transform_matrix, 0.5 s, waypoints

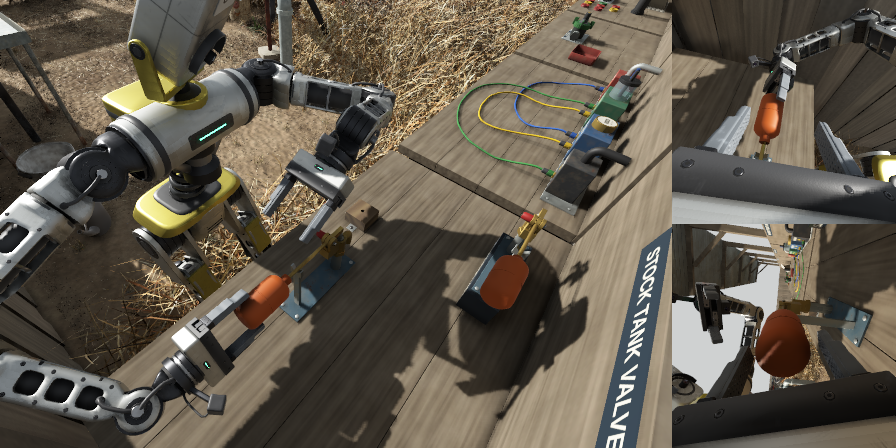R 380 -216 148, 13 99 0, 34 -4 -94, 79. L 378 -90 284, -10 -84 -53, -99 12 0, 79. Base. Camera 624 -383 731, -30 58 -76, 84 54 8
right matrix: 0.934 0.336 0.125 0.380 -0.117 -0.044 0.992 -0.216 0.338 -0.941 -0.002 0.148; gripper: 0.079
left matrix: -0.065 -0.993 -0.102 0.378 -0.521 0.120 -0.845 -0.090 0.851 -0.002 -0.525 0.284; gripper: 0.079
base: 0.000 0.000 0.000

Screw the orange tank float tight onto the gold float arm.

right matrix: 0.934 0.335 0.121 0.370 -0.113 -0.043 0.993 -0.297 0.338 -0.941 -0.002 0.149
left matrix: -0.064 -0.992 -0.105 0.378 -0.523 0.124 -0.844 -0.091 0.850 0.001 -0.527 0.284
